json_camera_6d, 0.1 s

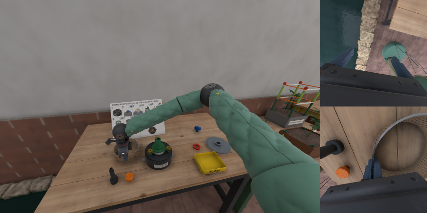R -210 321 694, -1 90 44, -20 -43 88, 3. L -630 217 223, -1 90 44, 98 -9 20, 110. Base. Camera 638, 1 -90 -44
{"right": {"position": [-0.210, 0.321, 0.694], "rotation": [-0.979, 0.085, -0.185, -0.204, -0.431, 0.879], "gripper": 0.003}, "left": {"position": [-0.630, 0.217, 0.223], "rotation": [-0.215, -0.430, 0.877, 0.977, -0.089, 0.196], "gripper": 0.110}, "base": [0.000, 0.000, 0.000]}

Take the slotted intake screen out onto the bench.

{"right": {"position": [-0.210, 0.321, 0.695], "rotation": [-0.979, 0.085, -0.186, -0.204, -0.429, 0.880], "gripper": 0.030}, "left": {"position": [-0.630, 0.217, 0.223], "rotation": [-0.215, -0.430, 0.877, 0.977, -0.088, 0.196], "gripper": 0.110}, "base": [0.000, 0.000, 0.000]}
